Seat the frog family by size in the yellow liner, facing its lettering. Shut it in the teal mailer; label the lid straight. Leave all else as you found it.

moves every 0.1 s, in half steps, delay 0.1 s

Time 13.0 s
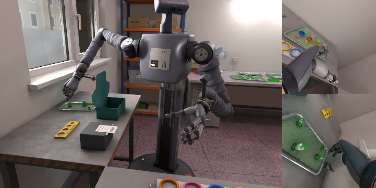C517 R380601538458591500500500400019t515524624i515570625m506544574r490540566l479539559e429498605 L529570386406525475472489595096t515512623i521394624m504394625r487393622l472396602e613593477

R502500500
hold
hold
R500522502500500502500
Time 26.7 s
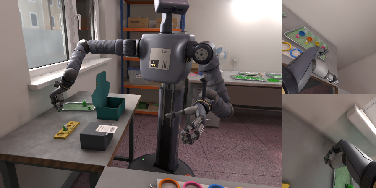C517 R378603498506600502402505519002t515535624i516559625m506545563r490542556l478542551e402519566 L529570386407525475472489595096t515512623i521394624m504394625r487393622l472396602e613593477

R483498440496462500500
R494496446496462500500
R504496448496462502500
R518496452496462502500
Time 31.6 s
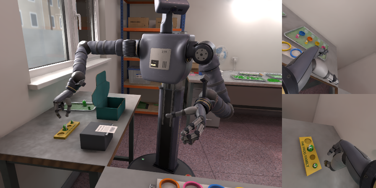C517 R394603474506598483423493436012t515528624i515566626m507543568r490540562l479539555e403521567 L529570386406525475472489595096t515512623i521394624m504394625r487393622l472396602e613593477

R481504596476484494500m500500502r500500502l500500502
R503508604484482496500m500500502r500500502
R521510600490482498500m500500502r500500502l500500502
R531510596496480498500m500500502r500500502e555484576
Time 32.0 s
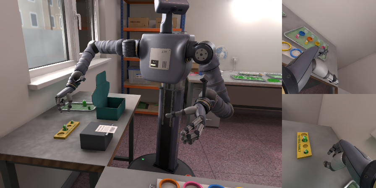C517 R391604494513594469431486429015t515526624i515568625m507543570r490540564l478539557e413520591 L529570386406525475472489595096t515512623i521394624m504394625r487393622l472396602e613593477

R539506592500478500500m500500502l501500502e546464556 Le500500498
R543500588502478502500m500500502
R549500578506476502500
R551496566510474502500m500501502
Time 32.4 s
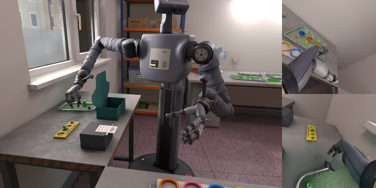C517 R400605514517595472443486419015t515526624i515568625m507543573r490540566l479539559e423513603 L529570386406525475472489595096t515512623i521394624m504394625r487393622l472396602e613593477

R552494554512472502500
R554490542516470502500e494424468
R546488528516472502500e486430456
R536490512514476502500e482444452
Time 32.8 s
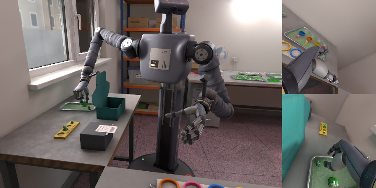C517 R411602525519597485462493408016t515526624i515568625m507544574r490540566l479539559e425497601 L529570386407525475472489595096t515512623i521394624m504394625r487393622l472396602e613593477

R524496500512482500500e482464458
R516502496508488498500e484482468
R506504498504492500500e490492482
hold
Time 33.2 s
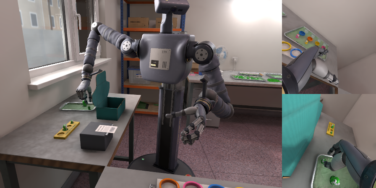C517 R416602525520598494473500404016t515526624i515568625m507544574r490540566l479539559e421488592 L529570386407525475472489595096t515512623i521394624m504394625r487393622l472396602e613593477

hold
hold
R500524502
R500544504500500498500
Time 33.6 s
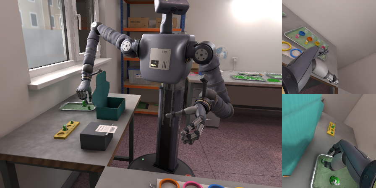C517 R416602525520598495474500403016t515526624i515568625m507544574r490540566l479539559e421488591 L529570386406525475472489595096t515512623i521394624m504394625r487393622l472396602e613593477

R500542502
R500530502t500502500i500498500
R502516500t500505499i500496499m499500499
Rt500502500i500498500m499500500
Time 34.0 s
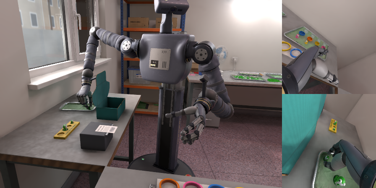C517 R416611526521598495474500403014t515527624i515567625m507544574r490540566l479539559e418496593 L529570386407525475472489595096t515512623i521394624m504394625r487393622l472396602e613593477

R500500500t500504499i500497499
Rt500502500i500499500
Rt500503500i500497500
Rt500503501i500498501
Ri500497501
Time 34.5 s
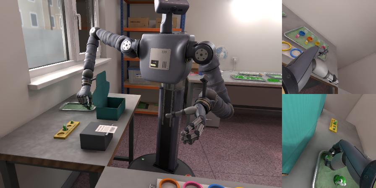C517 R416611526521598495474500403008t515531624i515564625m506543574r490540566l479539559e418497593 L529570386407525475472489595096t515512623i521394624m504394625r487393622l472396602e613593477

Rt500504500i500496500
Rt500506500i501494500
Rt500504499i500496499
Rt501509497i501491497m500500498r500500498l500500499
